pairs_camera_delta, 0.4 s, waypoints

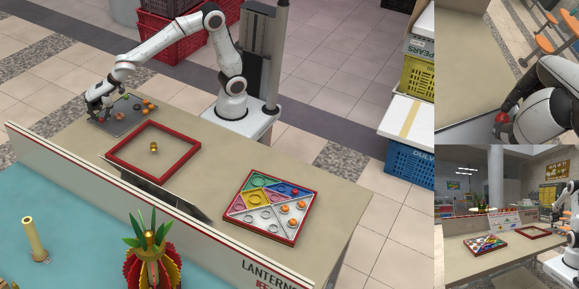R -522 -120 2095, -3 75 66, -99 5 -10, 8, tips 22 45 177, 22 86 178, 9 61 96, -14 58 85, -30 58 77. Base. Camera 1348, 2 -75 -66

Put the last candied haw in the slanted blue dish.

position x=+0 y=-13 z=-12 rotation rx=+0.0 ry=+0.1 rz=-0.1 grip=-8 thumb thumb_x=+1 thumb_y=+10 thumb_z=-3 index index_x=+1 index_y=-9 index_z=-3 middle middle_x=+0 middle_y=+0 middle_z=-6 ring ring_x=-1 ring_y=+1 ring_z=-4 little little_x=+0 little_y=+1 little_z=-4 | base forward=+0 left=+0 turn_left=+0.0
